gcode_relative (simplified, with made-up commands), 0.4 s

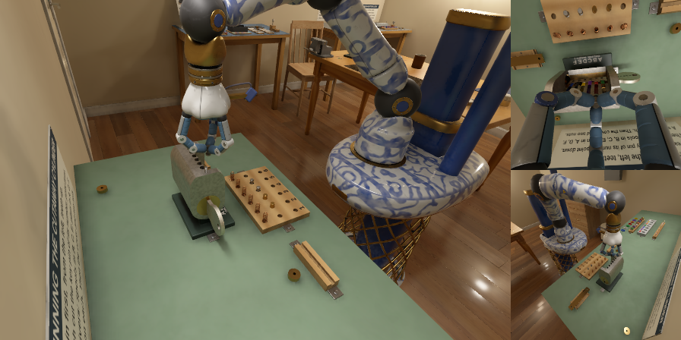R 576 -45 191, -1 0 -100, 60 80 -1, 6, tips 0 -11 131, 10 5 132, -9 6 131. Base. Camera 766 443 514, -44 -69 -58, -87 49 7

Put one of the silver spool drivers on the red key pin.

G91 G1 X14.7 Y0.4 Z-11.2 A0.0 B0.0 C0.0 S0.0
